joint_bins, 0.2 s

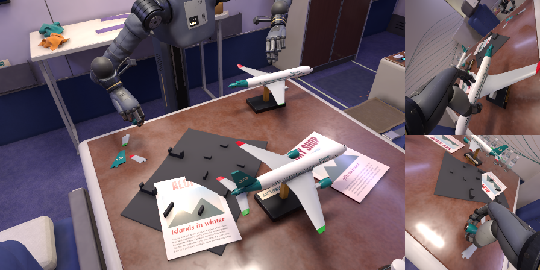R joints -30 37 58 121 68 -89 -6, 303 -504 814, -4 15 -99, 99 -10 -6, 20, tips 15 27 124, 24 61 126, 6 63 125, -10 43 56, -22 42 51. L joints 89 57 -97 122 71 -28 2, 494 76 896, 33 -21 -92, -30 90 -32, 53, tips 15 -13 124, 24 -81 125, 6 -81 125, -10 -40 66, -21 -39 60. Torso joints 586. Base. Camera 1138 -937 1444, -58 52 -62, 70 71 -7

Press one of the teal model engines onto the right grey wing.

140 140 101 146 113 123 172 13 128 128 128 128 128 128 128 128 128 128 128 128 128 128 128 116 131 138 126 100 126 167 143 128 128 128 128 128 128 128 128 128 128 128 128 128 128 128 128 128 128 128
